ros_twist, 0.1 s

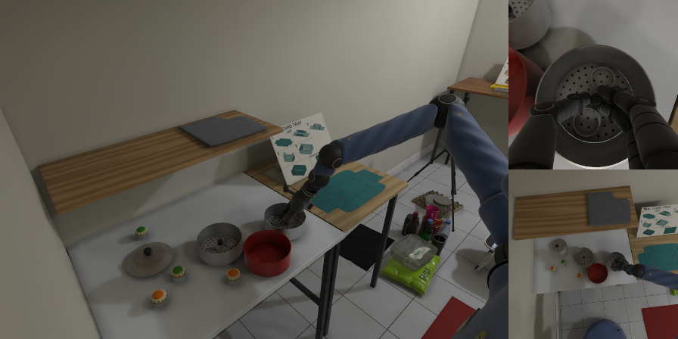R 800 -258 52, 45 15 -88, 33 -94 1, 8, tips 0 -14 175, 15 15 177, -15 17 178. Base. Camera 198 529 851, 61 -62 -49, -73 -68 -3

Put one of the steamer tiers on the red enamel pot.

twist: {linear: {x: -0.012, y: -0.027, z: 0.188}, angular: {x: -0.02, y: -0.07, z: -0.46}}
gripper: {position: 0.000}
thumb: {thumb_x: 0.000, thumb_y: 0.000, thumb_z: 0.000}
index: {index_x: 0.000, index_y: 0.000, index_z: 0.000}
middle: {middle_x: 0.000, middle_y: 0.000, middle_z: 0.000}
cmd_vel: {linear: {x: 0.000, y: 0.000}, angular: {z: 0.00}}
